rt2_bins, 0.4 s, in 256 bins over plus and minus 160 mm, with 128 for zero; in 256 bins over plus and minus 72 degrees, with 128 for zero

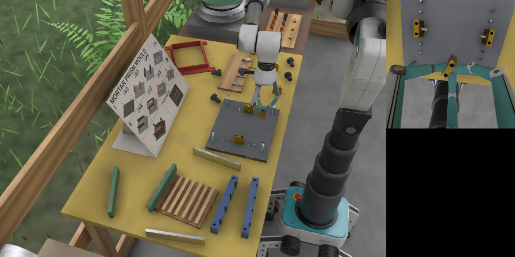R 314 -9 132, 0 3 -100, -43 -90 -2, 6, tips 0 -13 199, 4 6 197, -4 6 197. Base. Camera 227 1022 1166, 22 -63 -74, -96 -28 -4

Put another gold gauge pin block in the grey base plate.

0 134 172 108 128 127 155 242 128 128 128 128 128 128 128 128 128 128 128 128
